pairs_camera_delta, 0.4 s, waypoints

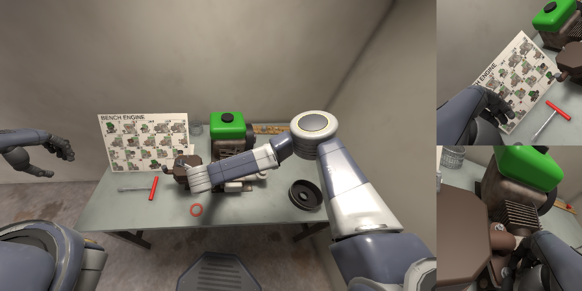R -17 151 628, -6 66 75, 51 -63 59, 3, tips 18 33 106, 18 60 108, 6 43 74, -10 40 66, -22 39 59. L -412 49 374, 1 68 73, -25 71 -66, 35, tips 15 -22 124, 21 -72 126, 4 -72 125, -13 -73 121, -28 -74 110. Base. Head 5 47. Camera 669, 0 -68 -73

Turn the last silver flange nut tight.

R: position x=-1 y=+0 z=+0 rotation rx=-0.1 ry=+3.7 rz=+4.5 grip=-3 thumb thumb_x=+0 thumb_y=+2 thumb_z=-2 index index_x=+0 index_y=-1 index_z=-2 middle middle_x=+0 middle_y=+0 middle_z=-3 ring ring_x=+0 ring_y=+0 ring_z=-3 little little_x=+1 little_y=+1 little_z=-2 | L: position x=+0 y=-1 z=-1 rotation rx=+0.0 ry=-0.1 rz=+0.0 thumb thumb_x=+0 thumb_y=+0 thumb_z=+1 index index_x=+0 index_y=+0 index_z=+0 middle middle_x=+0 middle_y=+0 middle_z=+0 ring ring_x=+0 ring_y=+0 ring_z=+0 little little_x=-1 little_y=+1 little_z=+0 | base forward=+0 left=+0 turn_left=+0.0
